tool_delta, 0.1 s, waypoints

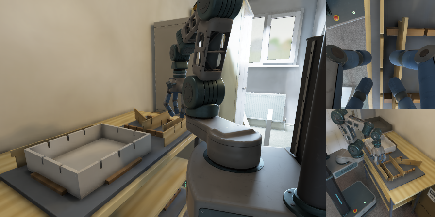R 71 209 810, 0 100 0, -26 0 97, 45, tips 0 -32 158, 32 0 157, 0 32 157, -32 0 157. Base. Camera 1189, 0 23 97, 100 1 0

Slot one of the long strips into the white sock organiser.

R501501502500501500483t500512500i488500500m500488500r512500500 B501500499
